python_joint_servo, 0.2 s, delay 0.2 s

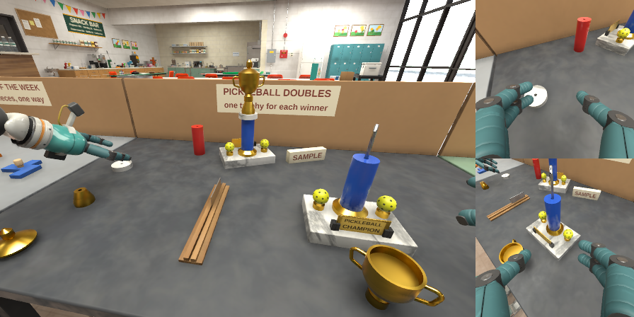R joints 9 36 12 127 65 -78 68, 429 -252 900, 55 53 -65, 70 -72 0, 73, tips 0 -46 145, 12 45 147, -12 44 146. L joints 32 68 -31 86 -109 22 -99, 611 412 838, 79 -24 -57, -36 -93 -11, 67, tips 0 43 145, 12 -42 147, -12 -41 147. Torso joints 468. Base. Head 9 26. Camera 198 14 1049, 89 14 -44, 16 -99 0
right.servo_j([0.166, 0.637, 0.215, 2.222, 1.128, -1.354, 1.183])
right.gripper.move(0.073)
right.move_thumb(0.000, -0.046, 0.145)
right.move_index(0.012, 0.045, 0.147)
right.move_middle(-0.012, 0.044, 0.146)
left.servo_j([0.552, 1.183, -0.542, 1.492, -1.906, 0.392, -1.729])
left.gripper.move(0.067)
left.move_thumb(0.000, 0.043, 0.145)
left.move_index(0.012, -0.042, 0.147)
left.move_middle(-0.012, -0.041, 0.147)
torso.move(0.468)
base.move(0.000, 0.000, 0.000)
head.move(0.156, 0.455)

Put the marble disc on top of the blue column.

right.servo_j([0.166, 0.637, 0.214, 2.221, 1.128, -1.354, 1.183])
right.gripper.move(0.074)
right.move_middle(-0.012, 0.045, 0.146)
left.servo_j([0.544, 1.135, -0.527, 1.362, -1.968, 0.326, -1.701])
left.gripper.move(0.068)
left.move_middle(-0.012, -0.042, 0.147)
head.move(0.158, 0.453)
